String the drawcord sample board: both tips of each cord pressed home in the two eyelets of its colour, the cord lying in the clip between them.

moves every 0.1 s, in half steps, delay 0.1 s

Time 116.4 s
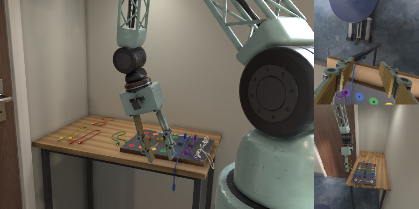C515 R504608495532595497411531532064e493413474

hold
hold
hold
R509514495503500499466
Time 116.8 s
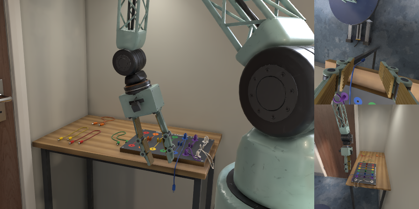C515 R504609493531595495410531532064e492414475

R516530490508502497500
R520542485511502496500
R523544484512500497500
R522546486512500497500
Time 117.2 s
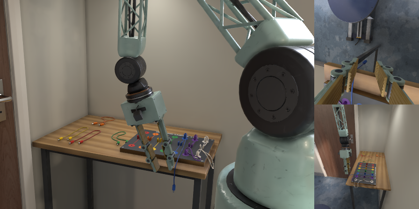C515 R507616491533594499411531534036e489418477

R525558489510500498500
R526570496
R528568502
R525554509503500499492
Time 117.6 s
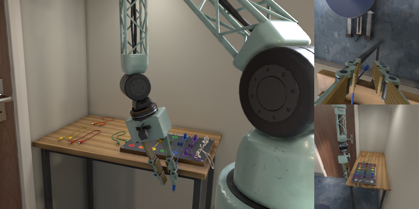C515 R512629490534594504412531536030e484429484

R517534512
R508518512
R503504508
hold
